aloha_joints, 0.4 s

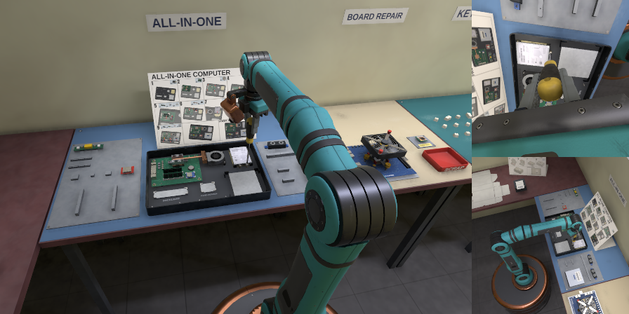R joints -9 -9 104 0 85 -109, 559 78 185, 0 0 -100, -88 -47 0, 31. Camera -293 213 786, 75 -8 -65, -7 -100 3
[-0.155, -0.156, 1.809, 0.000, 1.486, -1.902, 0.28]

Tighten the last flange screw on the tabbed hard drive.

[-0.155, -0.157, 1.822, 0.000, 1.477, -1.435, 0.19]
